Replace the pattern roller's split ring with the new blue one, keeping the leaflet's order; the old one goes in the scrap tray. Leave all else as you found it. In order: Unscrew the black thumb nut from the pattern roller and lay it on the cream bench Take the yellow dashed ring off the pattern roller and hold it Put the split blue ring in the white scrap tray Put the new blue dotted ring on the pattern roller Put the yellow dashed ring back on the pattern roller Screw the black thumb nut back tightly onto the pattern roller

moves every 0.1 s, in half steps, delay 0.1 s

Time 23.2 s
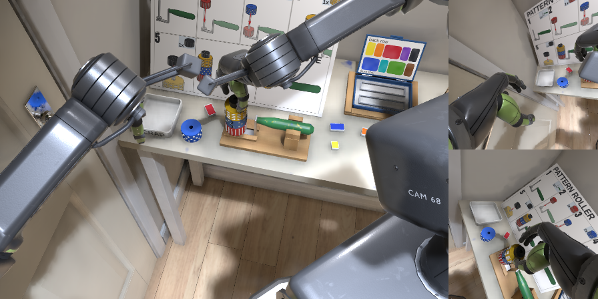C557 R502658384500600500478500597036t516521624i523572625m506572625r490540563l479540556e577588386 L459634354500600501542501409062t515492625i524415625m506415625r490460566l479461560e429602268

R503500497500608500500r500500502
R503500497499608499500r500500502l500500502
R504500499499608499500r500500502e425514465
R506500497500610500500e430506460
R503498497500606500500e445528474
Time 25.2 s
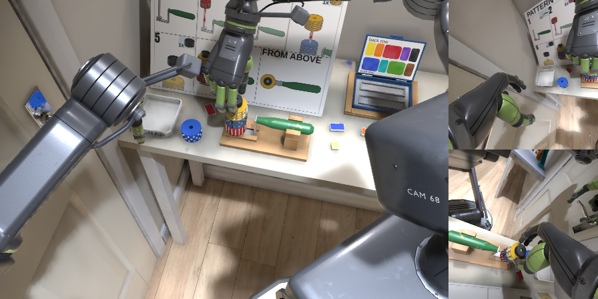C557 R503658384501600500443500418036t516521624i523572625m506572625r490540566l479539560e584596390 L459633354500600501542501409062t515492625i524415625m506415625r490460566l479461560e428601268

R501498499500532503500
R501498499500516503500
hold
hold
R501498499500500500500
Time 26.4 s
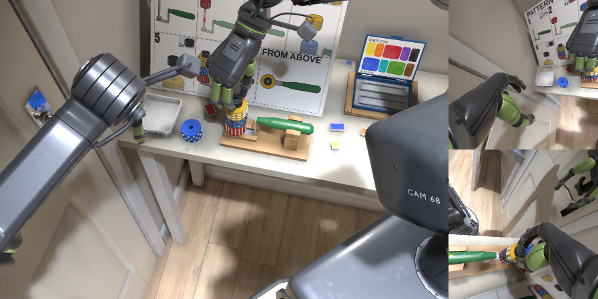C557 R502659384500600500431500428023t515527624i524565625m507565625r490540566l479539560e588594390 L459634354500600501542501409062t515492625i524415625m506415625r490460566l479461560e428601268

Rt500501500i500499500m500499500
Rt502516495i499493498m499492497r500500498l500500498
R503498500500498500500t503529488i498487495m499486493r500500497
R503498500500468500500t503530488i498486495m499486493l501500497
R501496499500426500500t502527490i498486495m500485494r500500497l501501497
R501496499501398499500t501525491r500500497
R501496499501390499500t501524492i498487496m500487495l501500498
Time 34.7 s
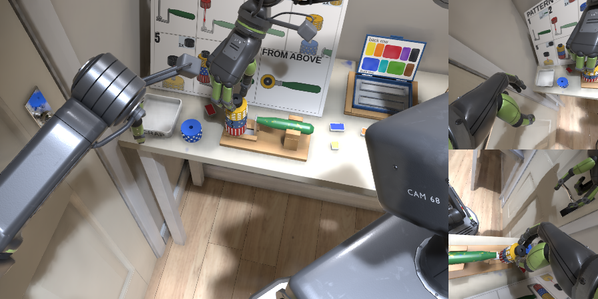C557 R503658384500600500431500428022t515527625i524565625m507565626r490541566l478539559e588593390 L459634354500600501542501409062t515492625i524415625m506415625r490460566l479461560e429601268

Rt502519494i498492497m499491496r500500498l501500498
R501498499500496500500t503531487i498486495m499485493r500500497
R501498499500464500500t502525491i498489497m499488495l501500497
R501496499500422500500t501518494i499492498m500490496r500500497
R501496499499396499500t501518494i498491497r500500497l501500498
R501498499500392497500t501519494m500489496l500500498
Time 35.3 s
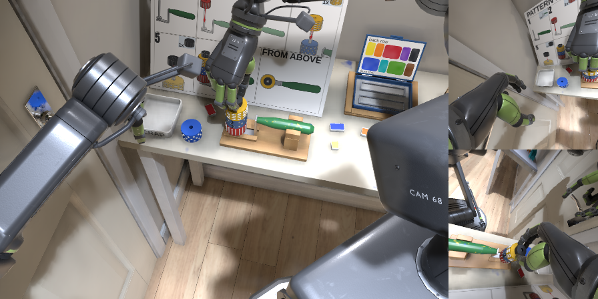C557 R503658384500600500462500407019t516530624i523564625m506564625r490541562l479539556e576599389 L459633354500600501542501409062t515492625i524415625m506415625r490460566l479461560e429601268

R501496499500390497500t501520493i499490497r500500497l500500498
R503496497499390499500l500500498
R501496496499390499500t500520493r500501497l500501498
R503496497501392499500t500518494i498491498m499490496r500501497l500501498e423488447
R504496499501390499500t500517494i498492497l500501498e440460444
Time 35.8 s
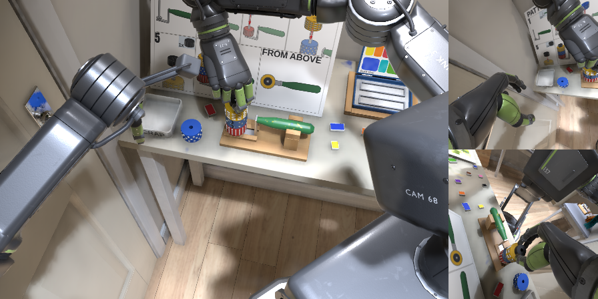C557 R502659384499600499559499419018t516530624i524563625m506564625r490541558l479540553e552602378 L459634354500600501542501409062t515492625i524415625m506415625r490460566l479461560e429601268

R503494500501390499500t500516495m500491496r500501498
R503494500500390497500i499493497l500501499
R503496500500392497500t499516495r499501499e506490500
R503496500501394499500t500518494i499492498m500490496r499501499e524504521
R503496500500394500500t500519493i499491497
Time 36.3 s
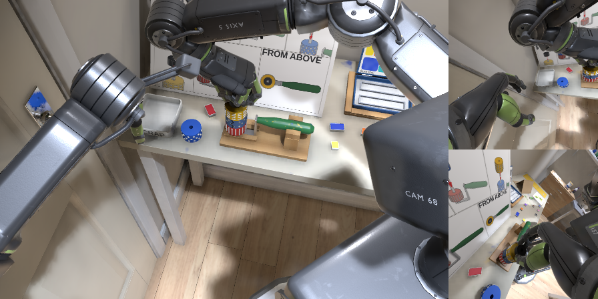C557 R503658384501600499600499508019t515530624i523564625m506564625r490542556l478541551e550596374 L459634353500600501542501409062t515492625i524415625m506415625r490460566l479461560e429601268

R501494501500392500500t500520493m499489495
R501494499500392500500
R501494499500392500500
R501494499500392500500i499491497m500488495
R501496501500394500500
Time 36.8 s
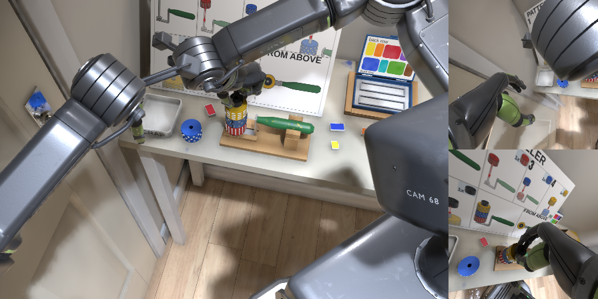C557 R503658384500600499545501589018t515530624i524563625m506564625r490543556l478542551e564589380 L459634353500600501542501409062t515492625i524415625m506415625r490460566l479461560e429601268

R501496501500394500500
R503496500501392499500
R501496499501392499500
R503496500500394500500
R503496500499392499500
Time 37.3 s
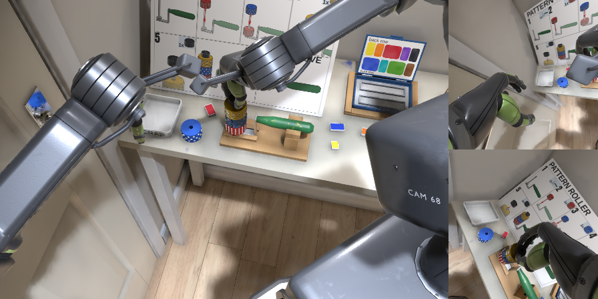C557 R502658384501600500448501586018t515530624i524563624m507564625r490543556l478542551e587590388 L459634354500600501542501409062t515492625i524415625m506415625r490460566l479461560e428601268

R503498500500402500500e575524515
R503498500499414501500
R501496501497424500500
R499496501499440501500t500519493i498493498m499489495
R500496500499458501500
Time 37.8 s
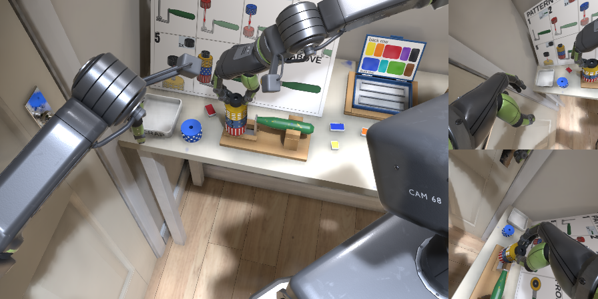C557 R503658384501600500402501520018t515530624i524563624m507564625r490543556l478542551e600596391 L459634354500600501542501409062t515492625i524415625m506415625r490460566l479461560e428601268

R501496499500474500500
R501496499500486500500
Rt501521493i499491498m500488495
hold
hold
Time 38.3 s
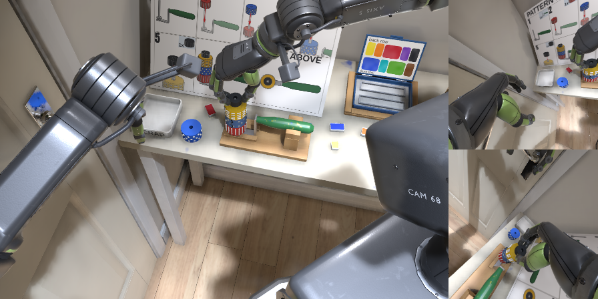C557 R503658384500600500400500503018t515530624i524563625m506564625r490543556l478542551e601598392 L459634354500600501542501409062t515492625i524415625m506415625r490460566l479461560e429601268

hold
R501496499500506500500t500515495i499494498m499492496
R501496499500516500500t500505499i500498499m500497499
R501496499500538500500t500499500i500501500m500501500
R501496499500560500500t501497500i500504500m500503500
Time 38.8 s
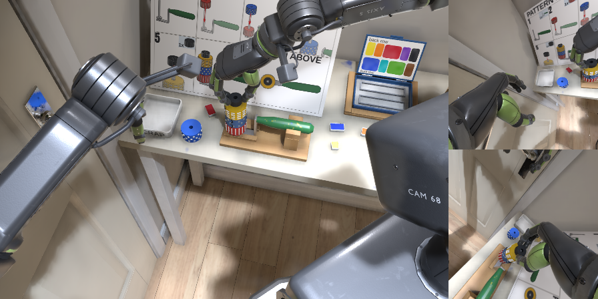C557 R503658384500600500401500512020t514528624i524563625m506565625r490543556l478542551e601596391 L459634354500600501542501409062t515492625i524415625m506415625r490460566l479461560e429601268

R500496497501574501500t501496500i500506501m500505500
R500496497501586501500t501493500i500509500m500507500r500500503l501498502
R500498500500596500500i500506500r500499504l501498505
R500498500500602500500t500497500m500503500r500498507l500499504
R501500499501606501500r500499504l500499503
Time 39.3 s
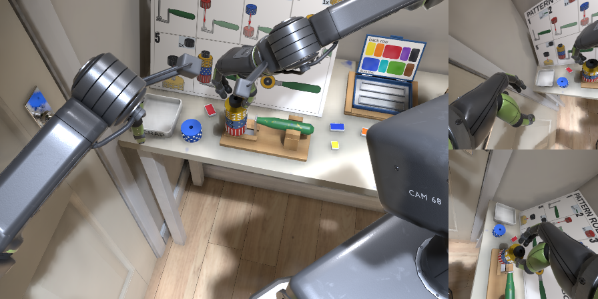C557 R503658384500600499437501578036t515521624i524572625m507573625r490542559l479540554e586589388 L459633354500600501542501409062t515492625i524415625m506415625r490460566l479461560e429601268

R501500499501608501500r500500504l500500502
R503500497500610500500r500500502
R503498497499610499500r500500502l501500502
R504500496499608499500r500500502e416512465
R506500497499606499500r500500502l500500502e426512464
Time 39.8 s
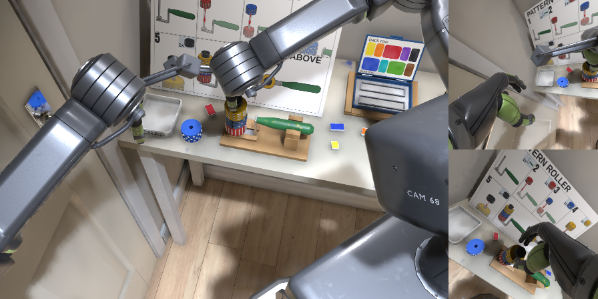C557 R502658384500600500532500595036t515521624i524572625m507573625r490541564l478539557e563589380 L459634353500600501542501409062t515492625i524415625m506415625r490460566l479461560e429601268

R504500499500608500500l500500502e436510462
R503500497500608500500r500499501e446538478
R503498497500606500500
R506502500500608500500e463528481
R506500500500608500500e467504473
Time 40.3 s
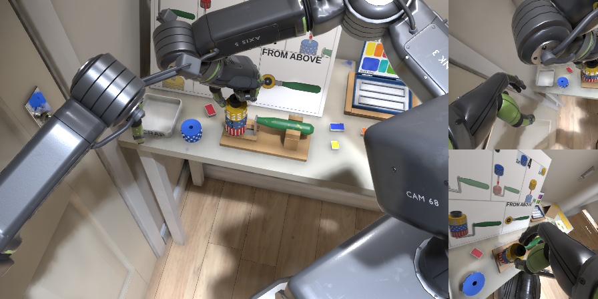C557 R502658384501600499597500524036t515521624i524572625m507573625r490540566l478539560e549596374 L459634354500600501542501409062t515492625i524415625m506415625r490460566l479461560e429601268

R504496499501606501500e480504483
R503496497500606503500
R504500499500606503500e523536531
R504500501501608501500e541536543
R504500501501608501500
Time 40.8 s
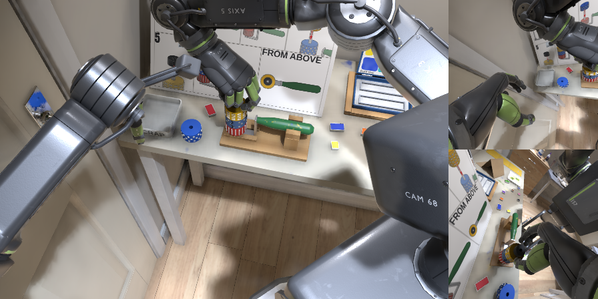C557 R502658384500600500572500431036t515521624i524572625m507573625r490540566l478539560e552601377 L459633353500600501542501409062t515492625i524415625m506415625r490460566l479461560e429601268

R504500499500606503500
R506498497500606503500
R504498499500606503500
R503498500500608503500
R503498497500606503500
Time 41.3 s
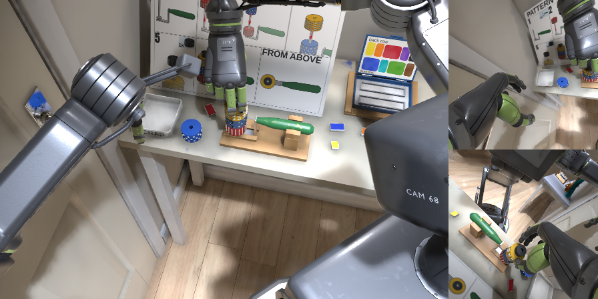C557 R502658384501600500481500402036t515521624i524572625m507573625r490540566l478539560e575598388 L459634354500600501542501409062t515492625i524415625m506415625r490460566l479461560e429601268

R503496497501580504500
R503496497501552504500
R503498497500528503500
R501500499500514500500
R501498499
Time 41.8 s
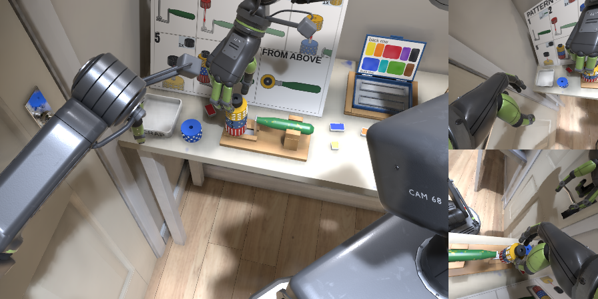C557 R503658384500600499432500427036t515521624i524572625m507573625r490540566l478539560e587593390 L459633354500600501542501409062t515492625i524415625m506415625r490460566l479461560e428601268

hold
hold
hold
Rt500510500i500491500m500495500
hold
Rt500504500i500496500m500495500
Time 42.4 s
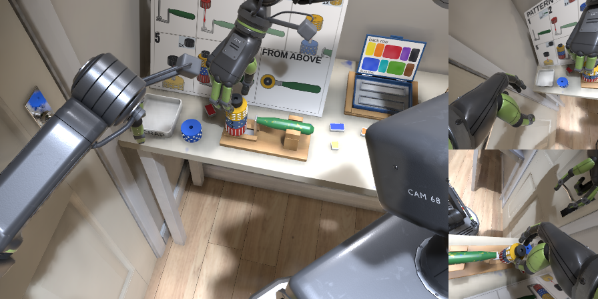C557 R503658384501600500431500428029t515525624i524568625m507570625r490540566l478539560e588593390 L459634354500600501542501409062t515492625i524415625m506415625r490460566l479461560e428601268

Rt500498500i500497500m500495500
Rt500499500i499500500m500498500
Rt501514497i499493499m499494498r500500499l501500499
Rt503530490i498486496m499488495r500500497l501500497
Rt505539482i497480492m499483491
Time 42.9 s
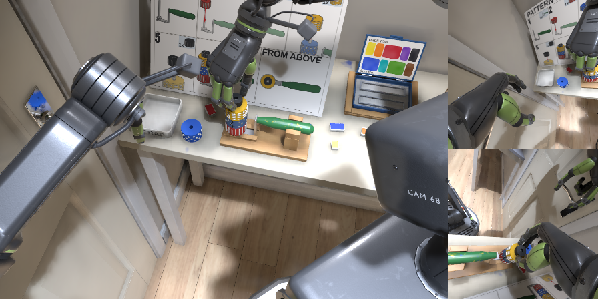C557 R503658384501600500431500428022t515528624i524565625m506565625r490540566l479539560e588593390 L459634354500600501542501409062t515492625i524415625m506415625r490460566l479461560e428601268

R501498499500480500500t504534484i497481492m499484492r500500497
R501498499500438500500t503531487i497482493m500484493r500500497l501500498
R500498500500404500500t502528489i498484494m500486494l501500498
R500498500499392499500t502525491i498485495m500488495r500500497l500500498
R500498497499390499500t501521493i498488497m499490497r500500497l500500498
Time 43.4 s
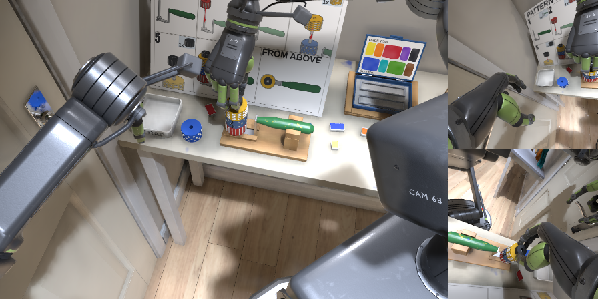C557 R503658385500600500475500403018t515531624i525563625m507564625r490540561l479539555e572600388 L459634354500600501542501409062t515492625i524415625m506415625r490460566l479461560e429601268

R501498496499392499500t501517494i497490497m499492497l500500498
R503496497501390499500t500515496i498492498m500494498r500501497l500501498
R503496497501390499500t500512497i498493498m500495498l500501498e416498448
R503496497500392497500t500512497m500494498e430472443
R504496499500392497500r500501499l500501499e450460448
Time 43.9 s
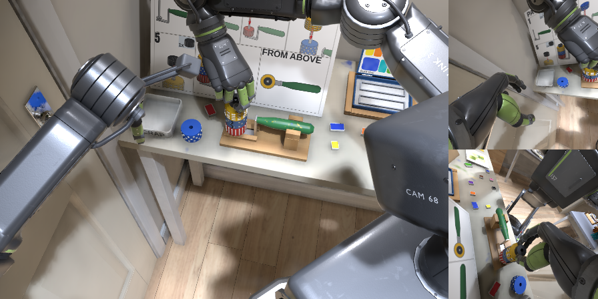C557 R502658384499600499569500427019t515529624i524563626m506565625r490541557l478540552e550601376 L459634354500600501542501409062t515492625i524415625m506415625r490460566l479461560e429601268

R503496500500390497500t501512497m500495498l500501499
R503496500500390497500e497486492
R503496500500392500500r500501499l500501499e519496515
R504496501500392500500e528500525
R503496500500392500500
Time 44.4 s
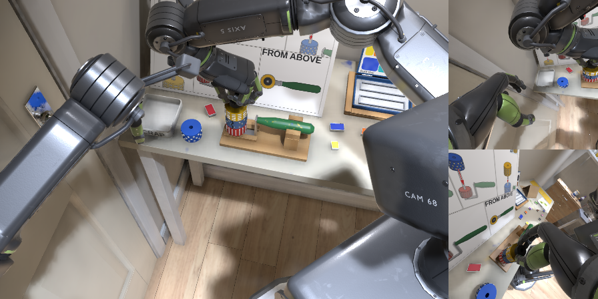C557 R502658384500600499598500520020t515529624i524563626m506565625r490542556l478542551e551596375 L459634354500600501542501409062t515492625i524415625m506415625r490460566l479461560e429601268

R501496499501392499500
R501496499501392499500t501513496m500494498r499501500e547460515
R501496499500392500500
R503496500500392500500
R501496501499394499500t501514496i499491497
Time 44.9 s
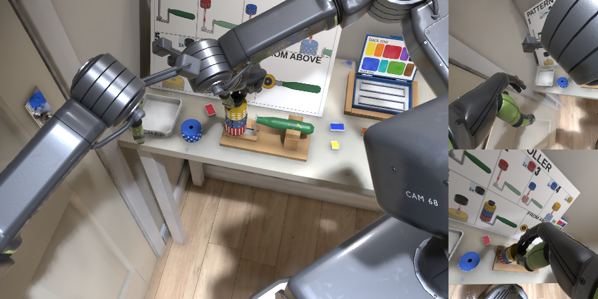C557 R503658384500600499534500594019t515529624i524564626m506565625r490543556l478542551e566588381 L459634353500600501542501409062t515492625i524415625m506415625r490460566l479461560e429602268

R501496501499392499500t501515496m500493497
R503496500500392500500
R503496500500394500500
R503496500500392500500e592520523
R503498500500398500500
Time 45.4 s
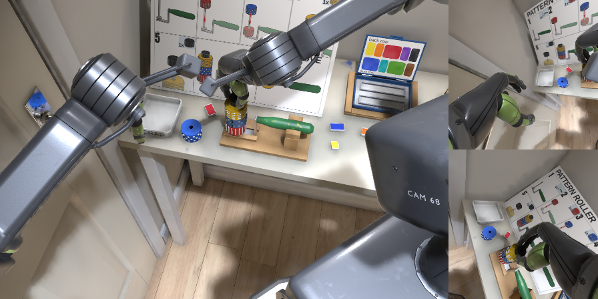C557 R503658384501600499438501579019t514529624i524563625m506565625r490543556l478542551e590590389 L459634354500600501542501409062t515492625i524415625m506415625r490460566l479461560e429602268

R503498500500410500500
R500498500499420501500
R500498500499432501500
R500498500499450501500
R501498501499468499500
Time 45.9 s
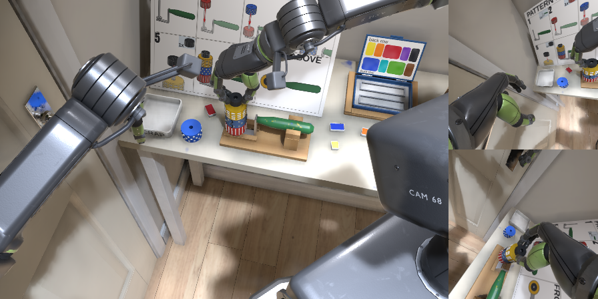C557 R503658384500600501401500515019t514529624i524563625m506564625r490543556l478542551e601597392 L459634354500600501542501409062t515492625i524415625m506415625r490460566l479461560e429601268

R500498500499484499500
R500498500500492500500t501516495
R501498499t501514496i498493498m500495498
R501498499t501511497i499494499m500496499
Ri499494498
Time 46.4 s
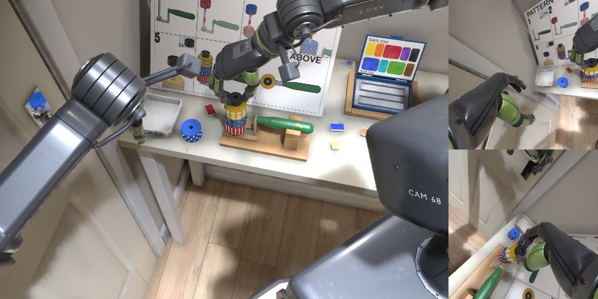C557 R503658384500600501400500503019t514529624i524563626m506565625r490543556l478542551e601598392 L459634354500600501542501409062t515492625i524415625m506415625r490460566l479461560e429601268

hold
R501498499500504500500t500505499i499497499m500498499
R501498499500510500500t500499500i500501500m500500499
R501498499500528500500t500498500i500503500m500502500
R501498499500554500500t500496500i500505500m500505500
R499496499501570501500t501494500i500509500m500508500r500499502l501499502
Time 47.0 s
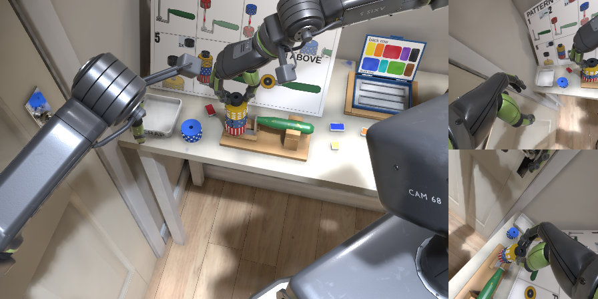C557 R503658384501600500402501518023t514527624i524565625m506566625r490543556l478542551e600595391 L459634354500600501542501409062t515492625i524415625m506415625r490460566l479461560e429601268

R500496497500582503500m500506500r500499504l500499503
R500498497500592503500i500504500m500503500l501498506
R501498499501600501500r500499506l500499504
R501498499500604500500
R500498500500606500500r500499505l500500502
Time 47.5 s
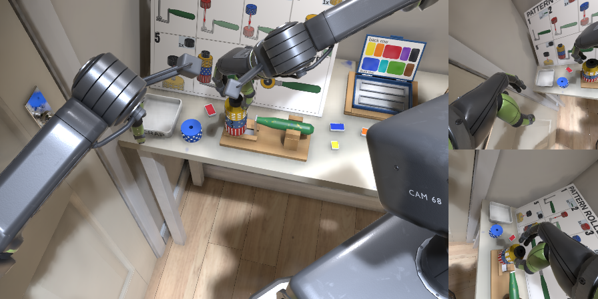C557 R503658384500600500447500585036t515521624i524572625m506572625r490541562l478540556e583588387 L459634354500600501542501409062t515492625i524415625m506415625r490460566l479461560e429601268

R501498499501608501500
R503498497501610501500e406500464
R503498497500608500500l501500501
R503500497499608499500
R504500496497608500500l501500501e430510462
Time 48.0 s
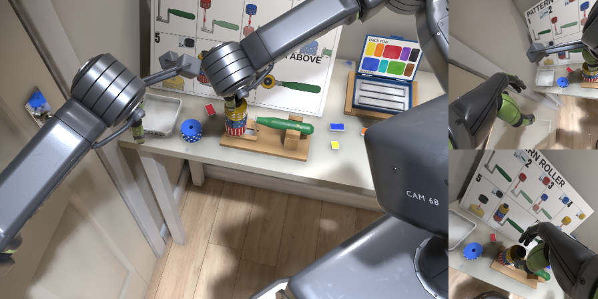C557 R502658384500600500543500590036t515521624i524572625m506572625r490540566l478540558e560590379 L459634353500600501542501409062t515492625i524415625m506415625r490460566l479461560e429602268

R504500499499606501500
R504496499501606501500l500499501e455544486
R506500497500606500500e460540486
R506502500500606500500e464514476
R503498500501606501500e473506479
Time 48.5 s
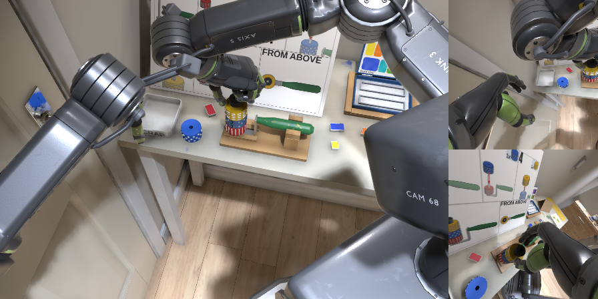C557 R503658384501600500599499512036t515521624i524572625m506572625r490540566l478539559e548596373 L459634354500600501542501409062t515492625i524415625m506415625r490460566l479461560e429601268

R501496499501606501500
R504498499500608503500
R506500500500608503500e534534539
R506500500501606501500
R506500500501606501500
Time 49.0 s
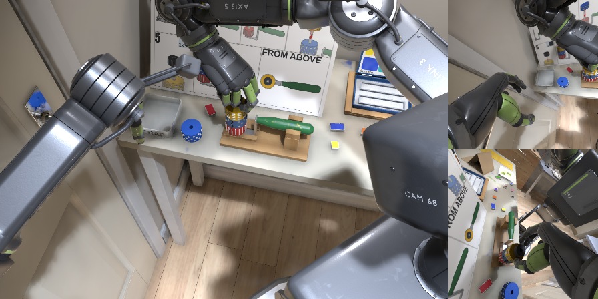C557 R502658384501600500563500422036t515521624i524572625m506572625r490540566l478539559e553601378 L459634354500600501542501409062t515492625i524415625m506415625r490460566l479461560e429601268

R504498499500606503500e585498550
R503498497501608504500
R501498499501608504500
R503496500501608504500
R504496499500590503500
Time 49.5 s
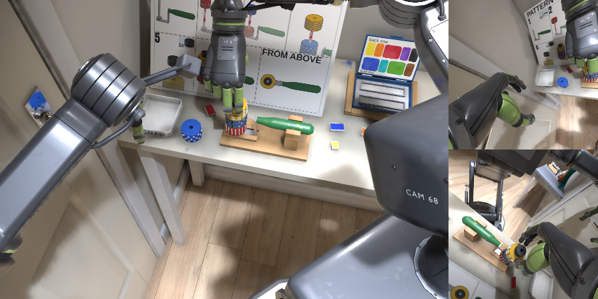C557 R502658384501600500468501405036t515521624i524572625m506572625r490540566l478539559e579597389 L459634354500600501542501409062t515492625i524415625m506415625r490460566l479461560e429602268

R503496497500562503500
R503498497500538503500
R501498499501520501500
R501498499501508501500
R501498499
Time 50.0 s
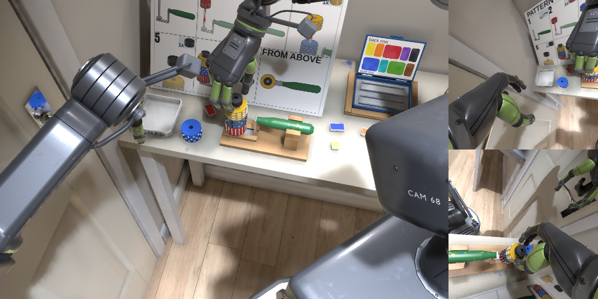C557 R503658384501600500431500427036t515521624i524572625m506572625r490540566l478539559e587593390 L459634354500600501542501409062t515492625i524415625m506415625r490460566l479461560e429602268

hold
hold
Rt500505500i500495500m500490500
hold
Rt500505500i500495500m500495500
Rt500505500i500495500m500497500
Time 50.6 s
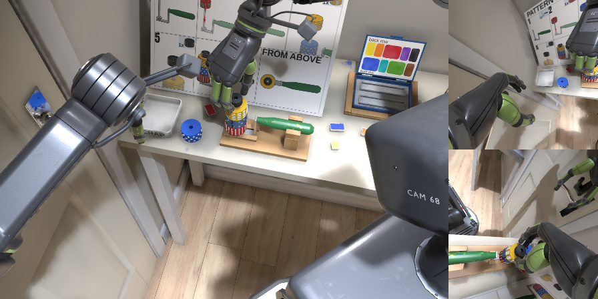C557 R502658384500600500431500428026t515525624i524568625m506564625r490540566l478539559e588593390 L459634354500600501542501409062t515492625i524415625m506415625r490460566l479461560e429602268

Ri500495500m500501500
Rt500500499i500499500
Rt501514496i499495498m500493497r500500499l501500499
Rt503528490i498488496m499486494r500500497l501500497
R501498499500476500500t503530489i498486495m499485494
R501498499499432499500r500500497
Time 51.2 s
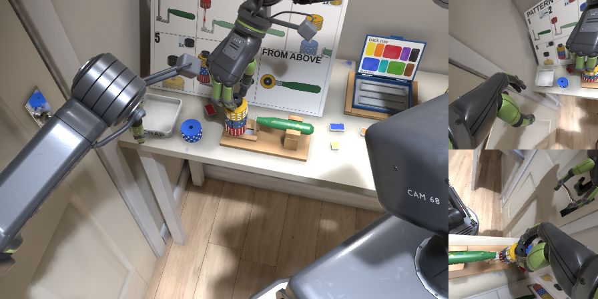C557 R503658384500600500432500427019t516530624i524564625m506564625r490540564l479539557e586594390 L459634354500600501542501409062t515492625i524415625m506415625r490460566l479461560e429602268

R501498499499402499500t502525491i498487496r500500497l501501498
R501498499499392499500t501523492i498488497m500487495l501501498
R501496499500392497500i498488496r500500497l501501498
R503496497500392497500r500501497l500500498
R503496497500390500500t501520493i498490496m500488495l500500498
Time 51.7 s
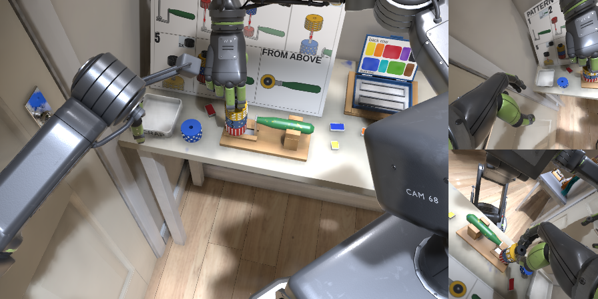C557 R503658384500600500516500401018t516530624i524563625m506564625r490540560l479540554e561603383 L459634354500600501542501409062t515492625i524415625m506415625r490460566l479461560e429602268

R503496497501390499500t500518494i498492497m500490496r500501497l500500498e418492447
R503496497500392497500t500516495i499493498l500501498e430466440
R503496500500392497500m499491496r500501498
R504496501501392499500
R504496501501390499500r500501499l500501499e499480493
